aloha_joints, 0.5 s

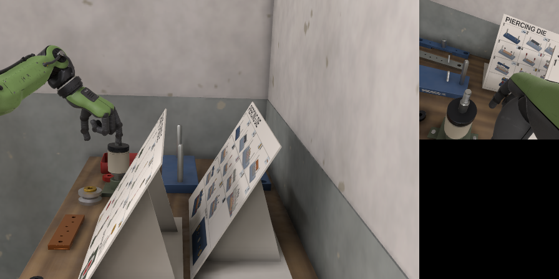R joints -9 35 119 -88 86, 423 -376 161, 22 9 -97, 37 -93 0, 46, tips 15 5 125, 15 88 126, 6 44 74, -10 40 66. Torso joints 885. Base. Camera -558 -1368 518, 80 54 -25, 57 -82 3
[-0.159, 0.611, 2.075, -1.534, 1.495, 0.48, 0.015, 0.005, 0.125, 0.015, 0.088, 0.126, 0.006, 0.044, 0.074, -0.010, 0.040, 0.066, 0.885, 0.000, 0.000, 0.000]

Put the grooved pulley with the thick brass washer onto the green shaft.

[-0.342, 0.594, 1.936, -1.155, 1.288, 0.48, 0.015, 0.005, 0.125, 0.015, 0.088, 0.126, 0.006, 0.044, 0.074, -0.010, 0.040, 0.066, 0.885, 0.000, 0.000, 0.000]
